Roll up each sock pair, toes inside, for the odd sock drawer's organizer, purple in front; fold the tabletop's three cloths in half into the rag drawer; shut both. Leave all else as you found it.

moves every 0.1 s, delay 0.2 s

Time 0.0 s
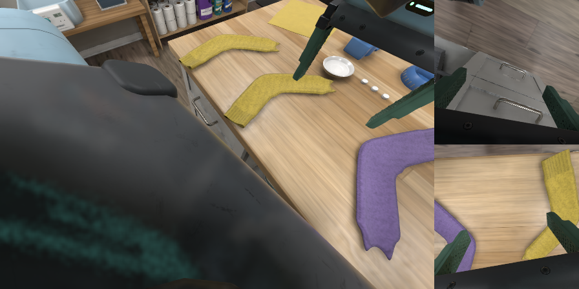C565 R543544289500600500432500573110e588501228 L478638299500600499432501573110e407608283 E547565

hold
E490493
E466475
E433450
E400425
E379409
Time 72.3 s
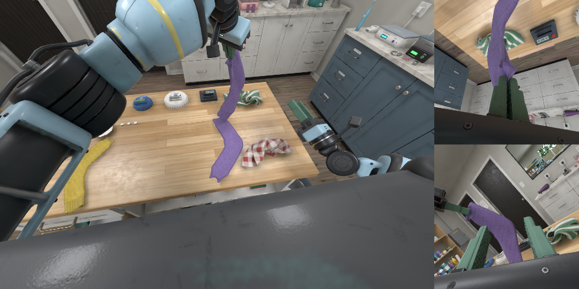C555 R561579348455476586571549551050e641569252 L511560377519584551415488551003e449535296 E490555

hold
hold
hold
hold
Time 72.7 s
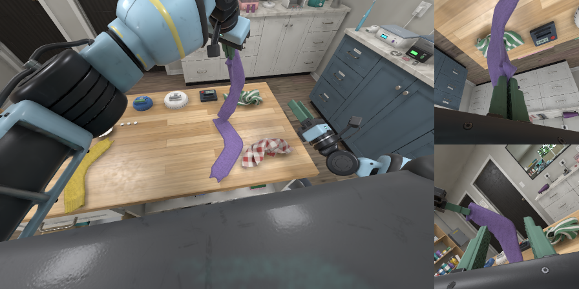C555 R561579348455476586571549551050e641569252 L511560377519584551415488551003e449535296 E490555

hold
hold
hold
hold
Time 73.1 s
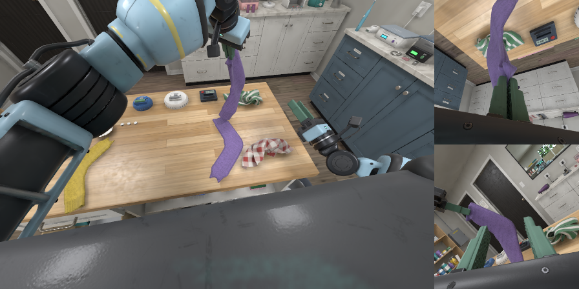C555 R561579348455476586571549551050e641569252 L511560377519584551415488551003e449535296 E490555

hold
hold
hold
hold
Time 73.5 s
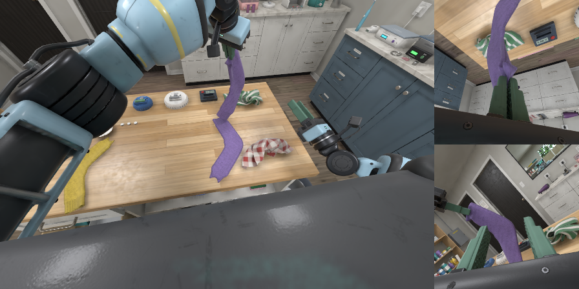C555 R561579348455476586571549551050e641569252 L511560377519584551415488551003e449535296 E490555

L499503498
L499507495500501501500
L497512492500501502500
L497515488499502503500
L498518485499504504500
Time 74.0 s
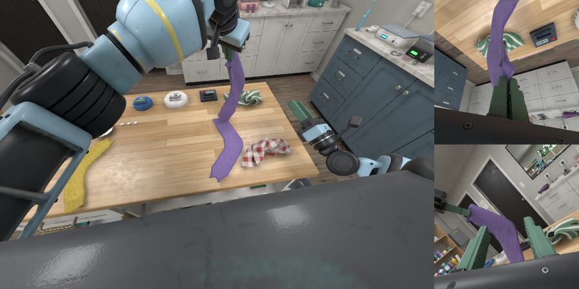C555 R561579348455476586571549551050e641569252 L511561376518584551415488551003e448537296 E490555

L499517484499505504500
L501517482498507504500
L503516481498508505500
L504516480498509505500
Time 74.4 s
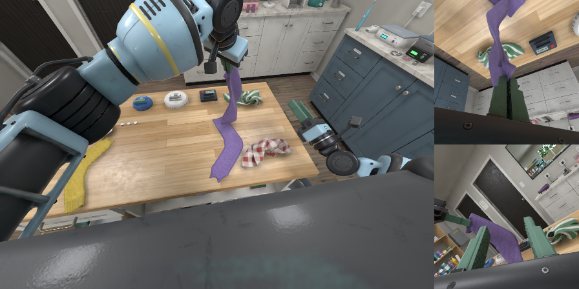C555 R561579348455476586571549551050e641569252 L510569369516586549420483557003e441543296 E490555

L504516480498509505500
L504515480498509506500e494504499
L504515480498509506500
L503516480498509505500
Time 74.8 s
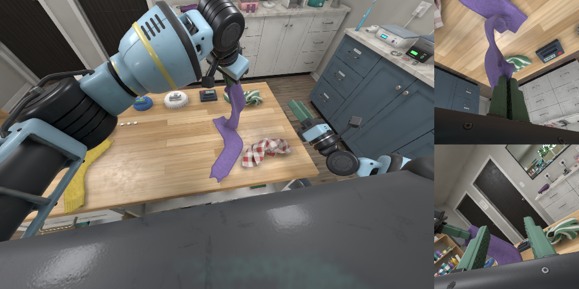C555 R561579348455476586571549551050e641569252 L511575361516588545428480567003e439546296 E490555

L502517480498509505500
L502516481498511505500
L501517482498512505500
L499518482498513505500
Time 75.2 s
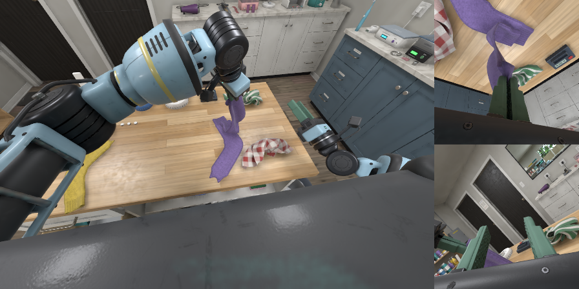C555 R561579348455476586571549551050e641569252 L513583351515590540442475577003e437549296 E490555

L498518482498513505500
L499518483499513505500
L499519483499514505500
L498519483498514505500
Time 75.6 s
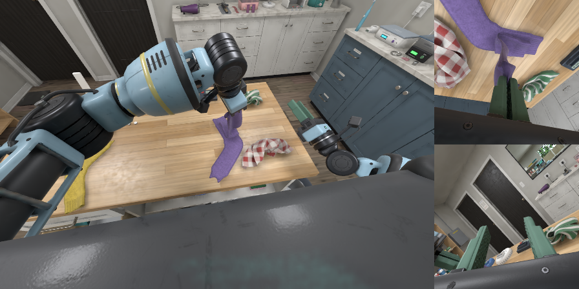C555 R561579348455476586571549551050e641569252 L513590343515593535459474588003e433553295 E490555

L498518483498514505500
L498518483498514505500
L498519483498514505500e494504499
L497519483498514505500
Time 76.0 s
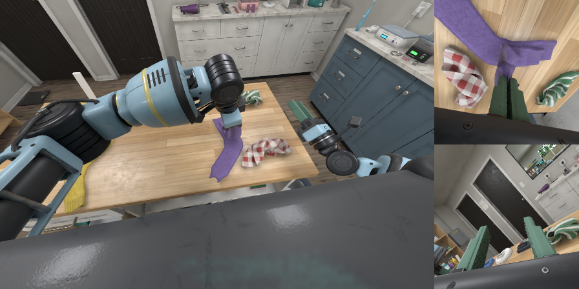C555 R561579348455476586571549551050e641569252 L512598337515594530478473594003e431556295 E490555

L496518482498514505500
L495518483497514505500
L495519484496514505500
L494519485496514505500
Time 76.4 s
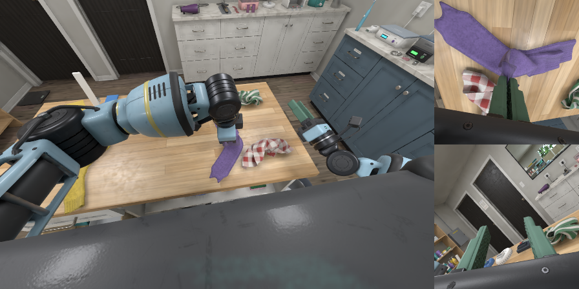C555 R561579348455476586571549551050e641569252 L511606328514596524503476597003e428559294 E490555

L493518484496514506500
L493518484496514506500
L493518484496514506500
L493518485496514505500
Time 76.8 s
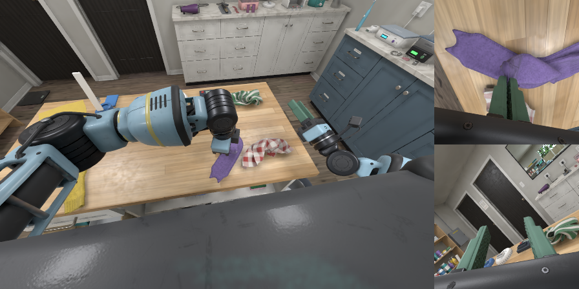C555 R561579348455476586571549551050e641569252 L508614321510598515525482595003e427561293 E490555

L493516486496513505500
L495512490497510504500
L497507494499506502500
L499504497499503501500
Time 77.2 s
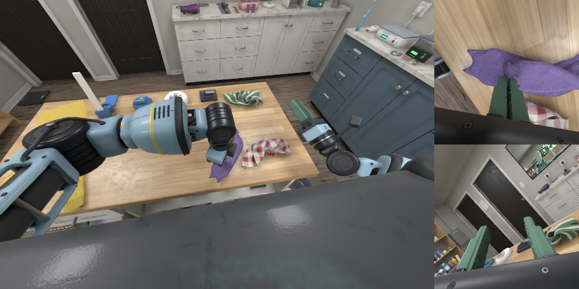C555 R561579348455476586571549551050e641569252 L505622315505600508545490589003e427564292 E490555

hold
L500500500500500500500
hold
L500501500
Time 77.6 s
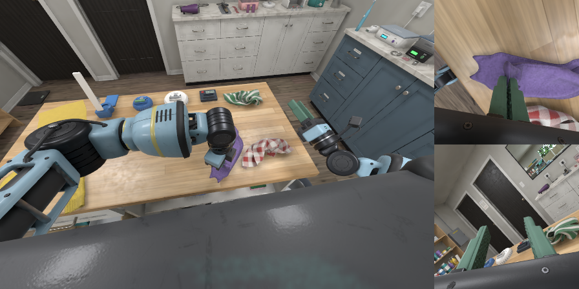C555 R561579348455476586571549551050e641569252 L504623314504600507548492587003e427564292 E490555

L499505499498500501500
L499509498497500502510
L499513498496500503503
L499514498495500503528
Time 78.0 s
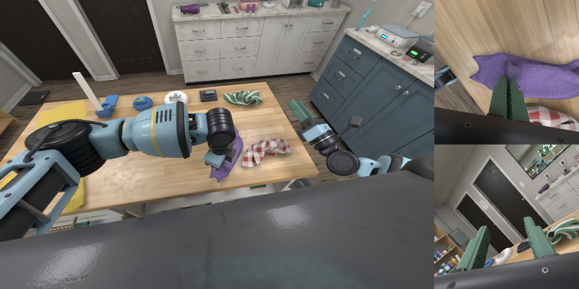C555 R561579348455476586571549551050e641569252 L504624314504600506548493587003e427564292 E490555

L500509499
L500502501498500501535
L502493504
L504485506500500500500e504489503
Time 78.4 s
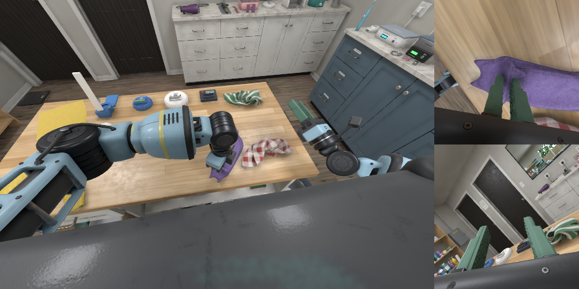C555 R561579348455476586571549551050e641569252 L504629313500600500549500587025e430567292 E490555

L505481508e505486504
L505481509
L504484508
L504486506
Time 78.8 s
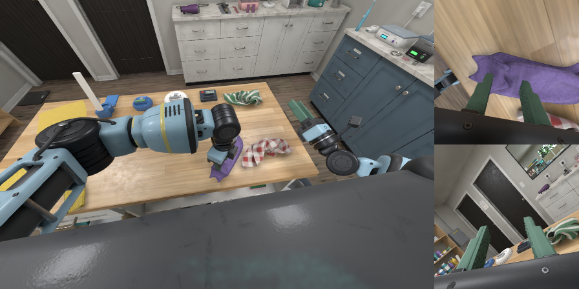C555 R561579348455476586571549551050e641569252 L506623316500600500548500587039e432562294 E490555

L502493503
hold
hold
L497494503500500500503
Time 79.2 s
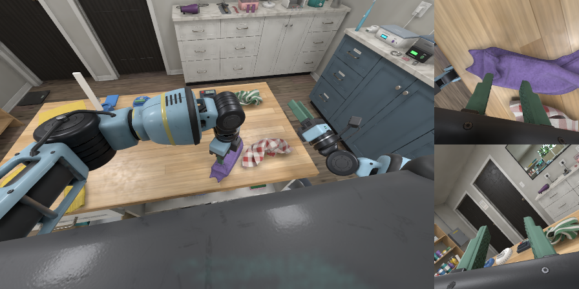C555 R561579348455476586571549551050e641569252 L507618318500600500549500587039e433560294 E490555

L494487507500500500505
L490481511500498499500
L487478515500496499500
L485482517500492499500
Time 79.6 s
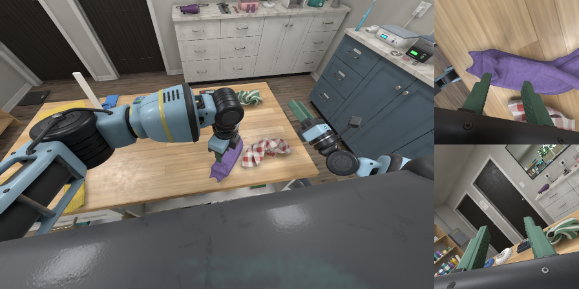C555 R561579348455476586571549551050e641569252 L505615320500600500548500588044e431558295 E490555

L486488518500488498500
L487495517500485497500
L487497517500483496500
L487499517500483496500
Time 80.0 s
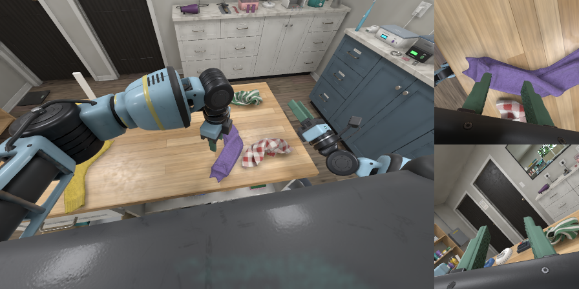C555 R561579348455476586571549551050e641569252 L499608327502600500535499594044e427555294 E490555

L487498517500483497500
L488498517500483497500
L488498518500483497500e492498499
L488499517500483497500e492497499
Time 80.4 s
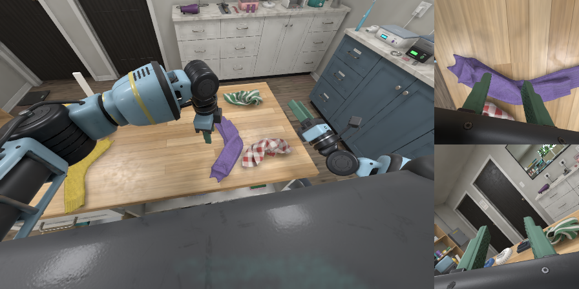C555 R561579348455476586571549551050e641569252 L493607335507600501510498599044e423556294 E490555

L487498517500483496500
L487498517500483496500
L487499517500484497500
L489499516500485497500
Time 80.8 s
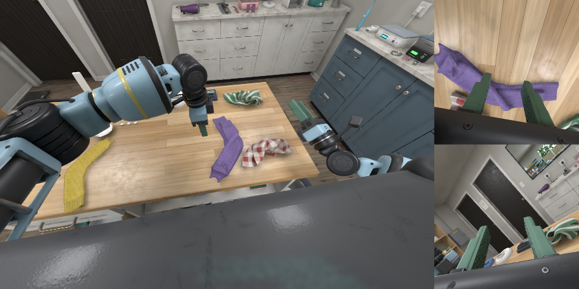C555 R561578348455476586571549551050e641569252 L488606342512599503484499599044e420555293 E490555

L490498515500485497500
L492498511500489498500
L494499508501493499500
hold
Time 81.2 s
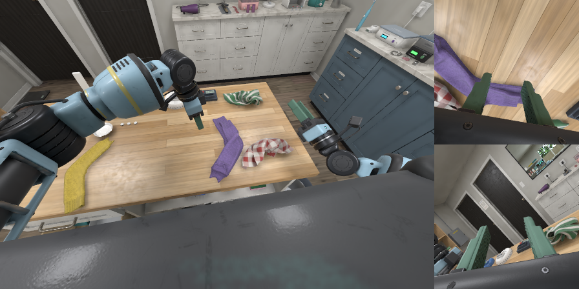C555 R561579348455476586571549551050e641569252 L483606349515599506462500592044e419556292 E490555

L499500501500499500500
hold
hold
hold
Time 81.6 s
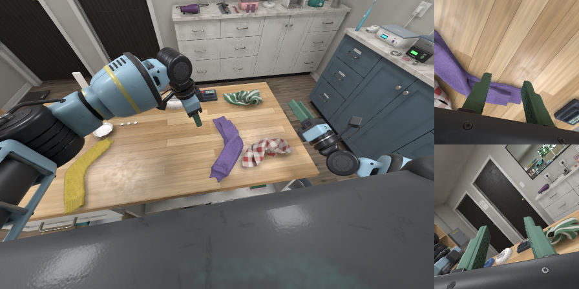C555 R561579348455476586571549551050e641569252 L482606350516599507458500591044e418556292 E490555

B501496500
B503489500
B505482500
B507475500
B508471500
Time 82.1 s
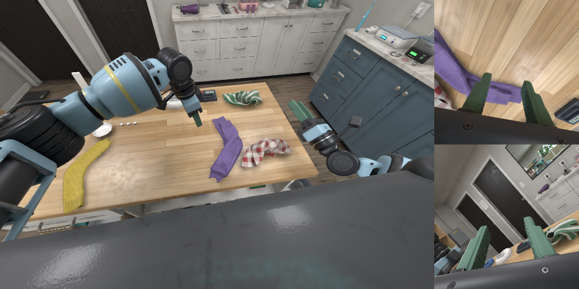C555 R561578348455476586571549551050e643569252 L482605351516598507458500591044e420556293 E490555

B508468500
B508468501
B508470501
B507474500
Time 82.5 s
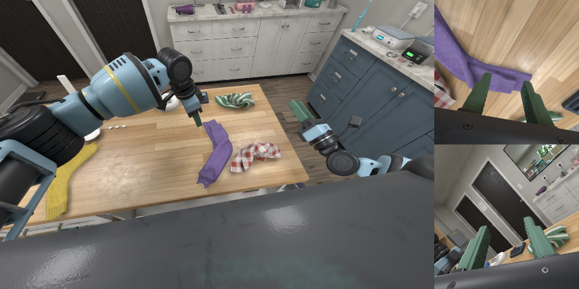C555 R561579348455476586571549551050e643569252 L482606350516599507458500591044e420556293 E490555

B506479500
B504486500
B502493500
hold
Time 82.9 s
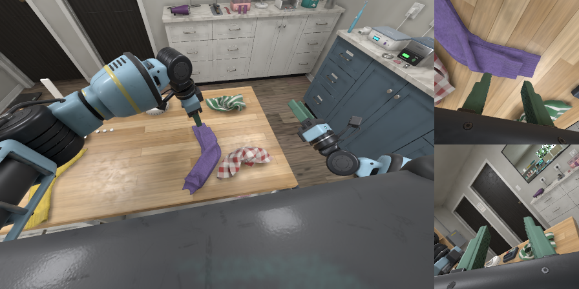C555 R561579348455476586570549551050e641569252 L482606350515599507458500591044e418556292 E490555

hold
hold
hold
hold
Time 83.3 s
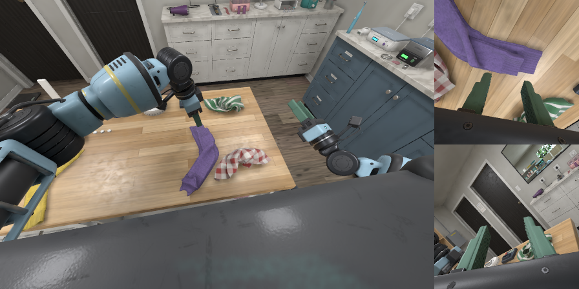C555 R561578348455476586571549551050e641569252 L482605350515599507458500591044e418556292 E490555

hold
hold
L500506502499500501500
L501515505498501503500
